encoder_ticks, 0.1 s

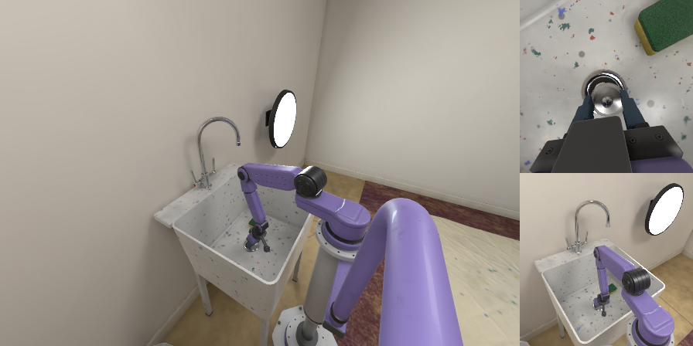R joints 9 2 101 103 4 -44 3, 394 -80 27, 33 -11 -94, -29 -96 1, 50. Camera 26 463 898, 43 -73 -53, -86 -51 0
2148,2071,3203,3215,2088,1548,2084,50

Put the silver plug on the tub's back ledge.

2148,2071,3202,3215,2088,1548,2084,10
